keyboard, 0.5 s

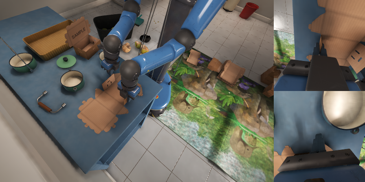R -102 577 479, -14 99 10, 58 0 81, 0. L 12 566 305, 1 100 2, -81 0 58, 5. Base. Camera 593, 9 85 53, 99 -10 0

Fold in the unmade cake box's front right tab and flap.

R> d8 r6 s5 L> a1 f2 w1 k1 j1 x5
